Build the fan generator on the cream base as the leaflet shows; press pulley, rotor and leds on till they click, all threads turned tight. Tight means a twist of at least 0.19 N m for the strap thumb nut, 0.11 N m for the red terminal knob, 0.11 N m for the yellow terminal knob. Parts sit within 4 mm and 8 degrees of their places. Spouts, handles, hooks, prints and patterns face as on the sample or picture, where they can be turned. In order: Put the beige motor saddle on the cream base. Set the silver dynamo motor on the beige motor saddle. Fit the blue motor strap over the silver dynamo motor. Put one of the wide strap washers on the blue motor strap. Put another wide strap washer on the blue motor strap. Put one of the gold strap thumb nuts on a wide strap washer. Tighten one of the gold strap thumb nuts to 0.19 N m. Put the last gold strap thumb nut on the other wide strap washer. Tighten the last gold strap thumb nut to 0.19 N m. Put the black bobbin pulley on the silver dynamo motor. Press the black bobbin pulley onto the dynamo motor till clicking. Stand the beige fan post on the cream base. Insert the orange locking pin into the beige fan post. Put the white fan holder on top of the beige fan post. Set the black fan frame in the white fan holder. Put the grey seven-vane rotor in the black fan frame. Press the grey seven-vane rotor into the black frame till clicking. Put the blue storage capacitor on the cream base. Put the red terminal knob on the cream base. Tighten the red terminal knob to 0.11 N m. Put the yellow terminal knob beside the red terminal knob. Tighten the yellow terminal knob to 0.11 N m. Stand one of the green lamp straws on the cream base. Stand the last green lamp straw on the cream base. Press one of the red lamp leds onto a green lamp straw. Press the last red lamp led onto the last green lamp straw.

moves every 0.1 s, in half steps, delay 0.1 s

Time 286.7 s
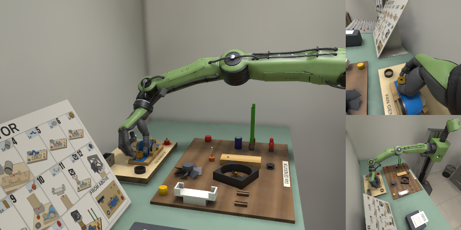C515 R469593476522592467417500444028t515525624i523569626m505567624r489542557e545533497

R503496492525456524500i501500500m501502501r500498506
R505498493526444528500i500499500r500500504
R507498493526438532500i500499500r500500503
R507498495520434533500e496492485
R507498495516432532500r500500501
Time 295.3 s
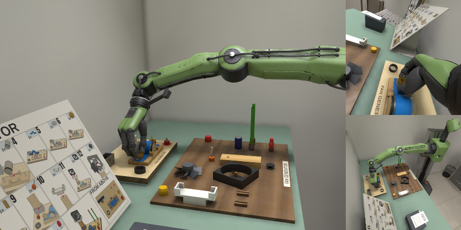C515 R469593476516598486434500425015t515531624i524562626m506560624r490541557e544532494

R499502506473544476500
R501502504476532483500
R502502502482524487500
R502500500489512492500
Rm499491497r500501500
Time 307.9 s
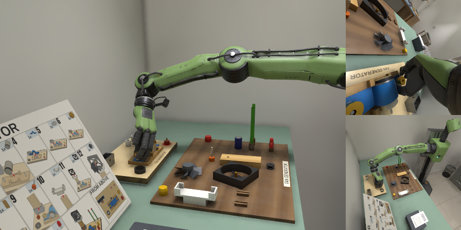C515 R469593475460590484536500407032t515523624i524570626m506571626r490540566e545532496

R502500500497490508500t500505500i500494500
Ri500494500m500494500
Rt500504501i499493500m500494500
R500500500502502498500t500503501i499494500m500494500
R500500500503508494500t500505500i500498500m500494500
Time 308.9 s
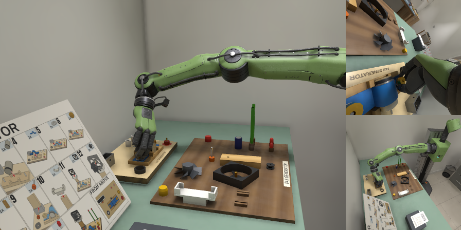C515 R469594475470595493520499402016t514530624i524562626m506561625r490540563e544531494

R494496497503558466500t504520493i498488496m500491496r500500497
R494498499501562466500t504522492i497487495
R494498499497562467500t504524491i497485495m499489495r500500497
R496498501492562469500r500501497
R495498503486564468500t504521493i498487496m499492497
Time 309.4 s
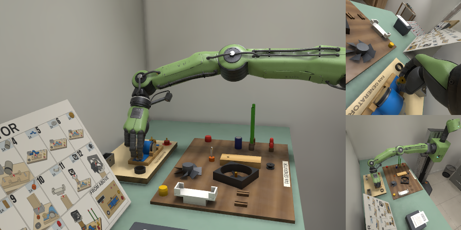C515 R469594475496600501472500404015t514530624i524561626m506560624r490540559e543530492

R495500505484564468500t503518495i498488496m500493498r500501498
R497500506480562469500t503517495m500494498r500501498
R497500506476558470500t503518495
R499500506473550474500t504521493i497487495m500492497r500501499
R499502506473542478500t504523492i497485495r500501499
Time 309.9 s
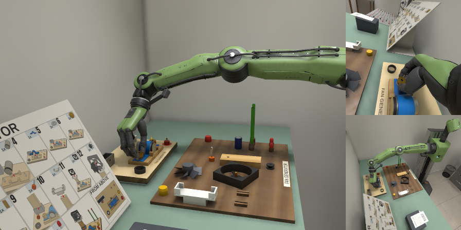C515 R468594476519596479427500432015t514530624i524561626m506560624r490542556e545532495

R501502504476532483500t503517495i498488496m500495499
R502500502482524487500t504520493i498487495m499494498
R502500500491512493500t504522492i498486494m499493497
R502500500496504497500t504525491i497485494m499491497
Rt503518495i498488496m500495499
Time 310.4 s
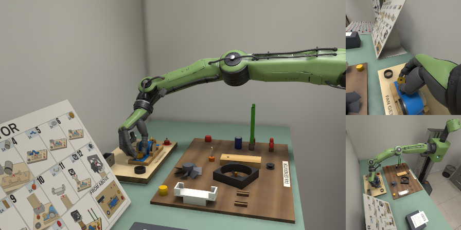C515 R468594476523589460413500450015t515530624i524561626m506559624r490543555e546535499

Rt504520494i498487496
Rt503513496i499491497m500497499
Rt501505499i499497499m500498500
Rt500499500i499501500m500500499
R502498498502498500500t500498500i499502500m500502500
Rt500497500i500503500m500503500
R503498496506492503500t500496499i500504499m500504500
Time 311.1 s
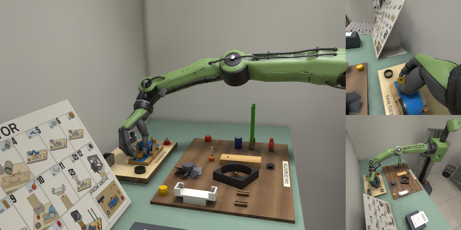C515 R469594476523589461414501449020t515528625i524564626m506562624r490543555e546535498

R501498496511486508500t500494499i500507499m500509500r500498505
R501498494516476512500t500496500m500508501r500499505
R501498494522468517500i500503500m500505501r500499505
R503496492525456524500r500499506
R503496492526446528500m501500500
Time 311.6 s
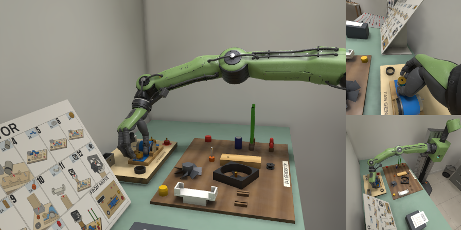C515 R469594475518596481429500430033t514522624i524571625m506570625r490541562e545532495

R505498495524438532500t501501500r500499504
R507498495520434533500
R508500497516434532500
R506500497511434534500
R506500499507436535500
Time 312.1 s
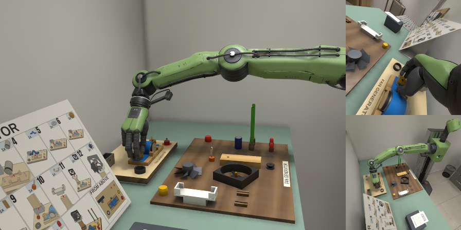C515 R469593475490599501484500401032t515523624i524571626m507570625r490540566e543530492

R508500501503438535500
R508500503499440534500
R508500503495444534500
R508502503494454529500
R506502503492464525500
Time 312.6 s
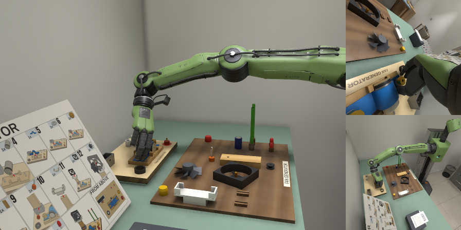C515 R470594475465593490528500404032t515523624i524571626m507570625r490540566e545531494

R504500503493474521500
R502500502494482515500t500504500i500495500m500496500
R502500500497490508500t500505500i500494500
Rt500505500i500494500m500495500
Rt500504500i500494500m500495500
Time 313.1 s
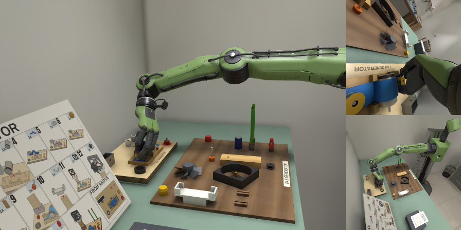C515 R470594475457588480542500409022t515528625i524564626m507566625r490540566e545533497

R500500500502504498500t500499500i500494500m500495500
R500500500503508494500t500499500i500494500m500495500
R498498498504514488500t500501500i499498499m499500500
R496498497506522483500t501511497i498494497m499496498r500500499
R496498499507530479500t502520494i498491496m499493496r500500497
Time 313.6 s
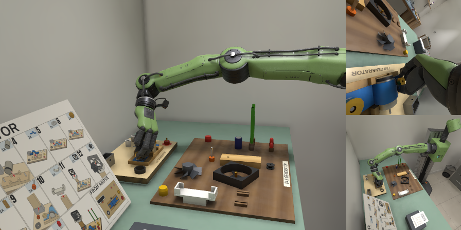C515 R470593475463592487533500406019t515528624i524562626m506562625r490540566e545532495

R494498497508540473500t502525491i498487495m500489495
R494498497507552467500t502523492r500500497
R494498497503558464500t502522493i498486496r500500497
R494498499499562465500i497487496
R494498501495562467500r500500497
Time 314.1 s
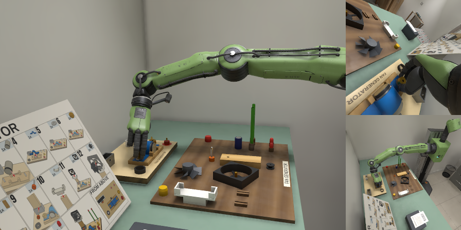C515 R469593475491600501483500401016t515530624i524561626m507562624r490540561e544530492

R494500501492562469500t503522492r500501497
R494500503488564468500
R493500505484564469500
R495500507478562469500r500501498
R497502508476558470500
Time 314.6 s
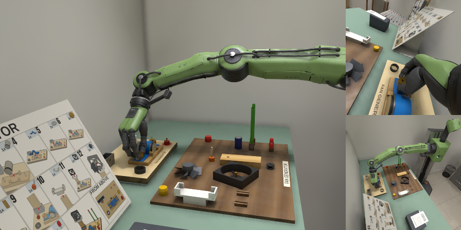C515 R469593475516598485433500425016t516530624i524561626m507561624r490542557e544531493

R497502508473552474500
R499502508475544478500t501522492m499491497r499501499
R499502508478534483500e507514519
R499502506482522487500
R499502504489512492500
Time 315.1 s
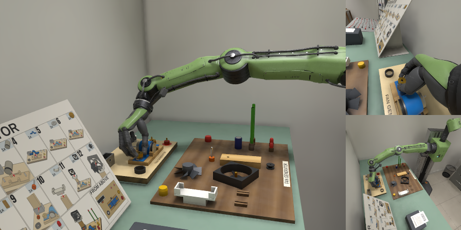C515 R469594476523590462414500448016t516530624i524561626m506561624r489543556e546534498

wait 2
Rt500517495i499491497m500494499
R500500500500498500500t500506499i500497499m500498500
Rt500499500i500501500m500501500
R500500500502496502500t500498500i499502500m500502500
R500500498507492505500t500497500i499503500m500503500
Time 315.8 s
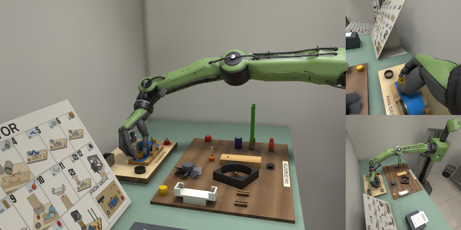C515 R469594476523589461413501450019t516528625i524562626m506562624r489543556e546534498

R500500498513484508500t500496500i499504500m500504500
R501498494516476512500t499495499i500509499m500506500r500498504
R503496494520468517500t499497500i500507500m500505501r501497506
R503496492525456524500i501504500r501497507
R505498493526444528500r501499506
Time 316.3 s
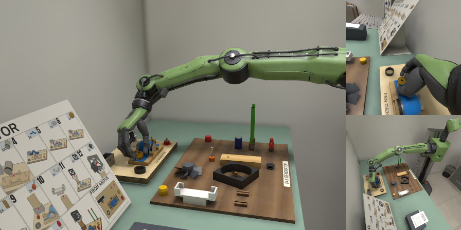C515 R468594476519595477425500434032t515523624i523571625m506569625r490540560e545532495

R507498493524438532500t500501500m500501500
R507498495520434533500r500501503
R506498497516434532500
R506500497511434534500
R506500499507436533500
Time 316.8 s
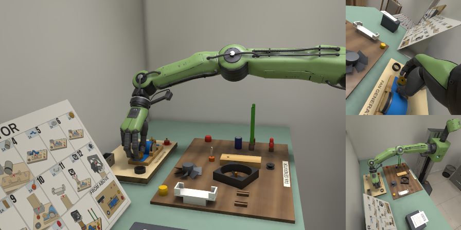C515 R469593475496600501472500404032t515523624i524571626m506570625r490540566e544530492

R508500501503436535500
R508500503499440534500
R508502503495444534500
R505502505494454531500
R503502505492464527500
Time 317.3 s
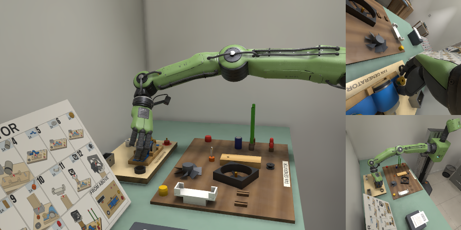C515 R469594475467594491525500403032t515523624i524571626m506570625r490540566e545531495

R504500503493474521500
R504502503494482515500t500504500i500495500m500497500
R502500500497490508500t500505500i500494500m500496500
Ri500494500
R500500500500502498500t500504500i500493499m500496500
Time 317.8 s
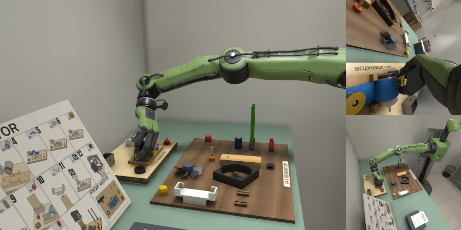C515 R469594475456588480542500409024t515527624i524566626m506567625r490540566e545533497

R500500500t500504500i500494499m500496500
R500500500503506494500t500504500i499499499m500496500
R498498500506512489500t500499500i499500500m500496500
R496498497506522483500t500504499i499497500m500499500
R497498495507530477500t501512496i499491498m500495498r500500498
